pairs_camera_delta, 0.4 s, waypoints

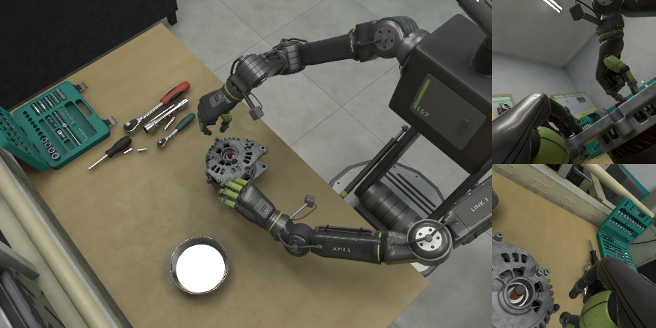R -82 -91 1268, -1 46 89, -96 24 -13, 11, tips 15 29 125, 15 65 126, 6 44 74, -10 40 66, -22 39 60. L -43 61 1206, -72 -23 65, 39 65 66, 10, tips 16 -33 124, 22 -57 125, 4 -58 124, -12 -54 121, -28 -56 109. Camera 1968, -1 -47 -88

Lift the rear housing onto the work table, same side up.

R: position x=+1 y=+6 z=+7 rotation rx=+0.0 ry=-0.1 rz=+0.0 grip=+1 thumb thumb_x=+0 thumb_y=+0 thumb_z=+0 index index_x=+0 index_y=+1 index_z=+0 middle middle_x=+0 middle_y=+0 middle_z=+0 ring ring_x=+0 ring_y=+0 ring_z=+0 little little_x=+0 little_y=+0 little_z=+0 | L: position x=+0 y=-1 z=+1 rotation rx=-0.3 ry=+0.4 rz=-0.2 grip=-10 thumb thumb_x=+6 thumb_y=-34 thumb_z=-17 index index_x=-2 index_y=+18 index_z=-7 middle middle_x=+0 middle_y=+6 middle_z=-2 little little_x=+0 little_y=+0 little_z=+0
